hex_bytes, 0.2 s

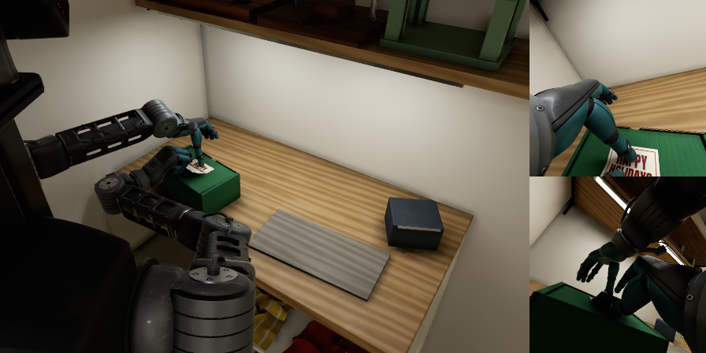R -212 662 954, 59 54 60, 46 -84 29, 10, tips 16 28 125, 15 63 125, 6 44 74, -10 40 66. L -167 673 1043, 30 95 10, -23 18 -96, 96, tips 15 13 123, 22 -106 124, 5 -106 126, -12 -107 122. Base. Camera 778, 0 60 80, 100 0 0

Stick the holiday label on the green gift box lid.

7FB7F07DF800800800E987FF80F80280080080080080080080080080080080080080080080012D800800800800800800800800800800800800800800800
